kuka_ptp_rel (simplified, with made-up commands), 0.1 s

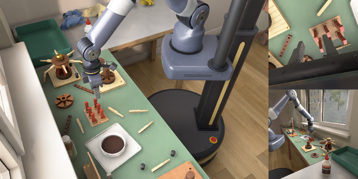R joints -33 53 81 0 47 11, 473 272 100, -1 -1 -100, -38 93 0, 45. Torso joints 464. Base. Camera 302 968 833, 1 -70 -72, -100 -2 1

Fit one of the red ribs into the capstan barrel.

PTP_REL {A1 -0.14, A2 0.45, A3 -0.33, A4 -0.02, A5 -0.01, A6 -0.58}
